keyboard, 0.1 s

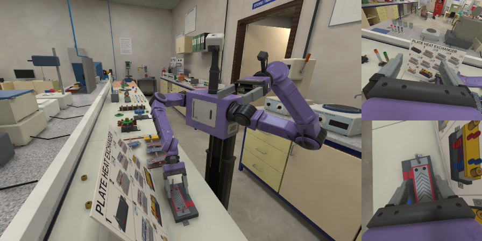R -3 519 556, 20 78 -59, -95 0 -31, 67. L 165 94 510, -83 31 -47, -49 4 87, 94. Base. Camera 1505, 1 33 94, 100 -2 0

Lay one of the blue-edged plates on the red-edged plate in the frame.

R> a11 r5 w16 e3
